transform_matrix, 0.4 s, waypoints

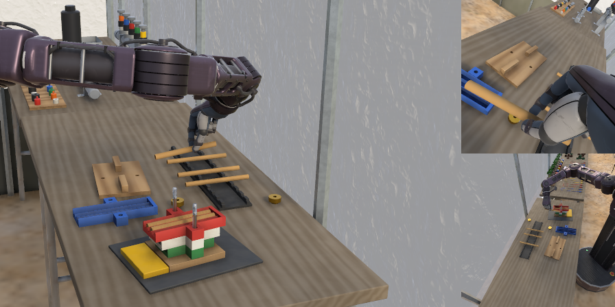R 361 -418 169, -18 18 -97, 70 71 0, 1, tips 15 30 104, 14 49 105, 6 38 53, -9 36 47, -18 35 43. Base. Camera -926 -956 676, 88 31 -35, 34 -94 2
matrix: -0.687 0.704 -0.180 0.361 0.681 0.710 0.178 -0.418 0.253 -0.001 -0.968 0.169; gripper: 0.001; thumb: 0.015 0.030 0.104; index: 0.014 0.049 0.105; middle: 0.006 0.038 0.053; ring: -0.009 0.036 0.047; little: -0.018 0.035 0.043
base: 0.000 0.000 0.000

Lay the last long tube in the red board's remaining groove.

matrix: -0.795 0.591 -0.140 0.205 0.584 0.807 0.090 -0.486 0.167 -0.011 -0.986 0.157; gripper: 0.000; thumb: 0.015 0.040 0.101; index: 0.015 0.040 0.102; ring: -0.009 0.036 0.046
